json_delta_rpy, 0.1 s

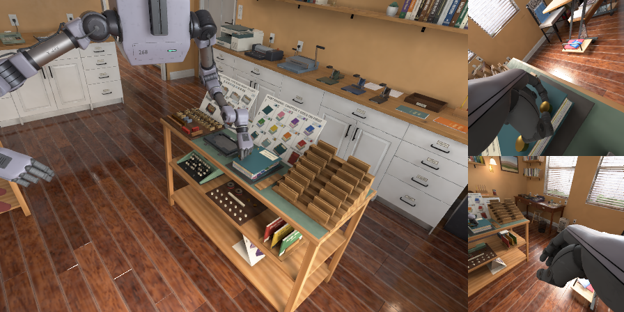R 419 -479 307, -19 49 -85, 81 57 15, 14, tips 15 32 125, 22 62 125, 5 61 126, -11 40 66, -27 37 60. L 286 337 49, 0 1 -100, -97 22 0, 7, tips 14 -31 108, 22 -60 109, 5 -45 62, -12 -42 56, -28 -39 51. Base. Camera 1247 -357 867, -68 46 -56, 51 86 8

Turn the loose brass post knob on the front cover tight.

{"left": {"position": {"x": -0.1, "y": -1.3, "z": -0.1}, "rotation": {"roll": 0.0, "pitch": 0.0, "yaw": -12.3}, "grip": 0.00}}
